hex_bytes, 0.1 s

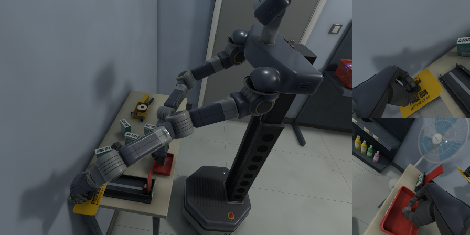R -12 807 614, 0 100 0, -16 0 -99, 3, tips 15 34 125, 16 57 126, 6 45 64, -10 42 57, -21 41 53. L -258 685 373, 1 100 0, 99 -1 -14, 10, tips 15 -37 125, 22 -61 125, 4 -61 125, -12 -56 122, -28 -58 109. Base. Camera 844, 4 65 76, 100 -7 0

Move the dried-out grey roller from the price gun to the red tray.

800800807800800800FFF7FA7CD80D7F983380D800800800800800800800800800800800800800800800FFF800800800800800800800800800800800800800800800800800800
